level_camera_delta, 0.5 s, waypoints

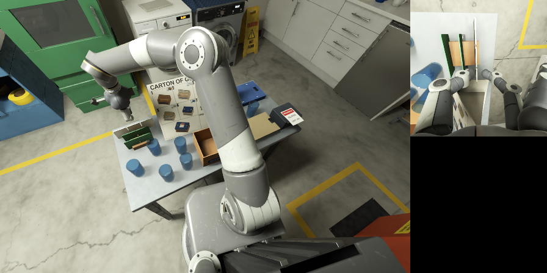R -366 615 519, -5 99 10, -39 -11 92, 13, tips 0 -20 175, 30 125 156, 0 17 178, -30 125 156. Base. Camera 771, 0 84 54, 100 0 0

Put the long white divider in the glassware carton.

R497519495496495497502t500499500i500499501m500501500r500499501
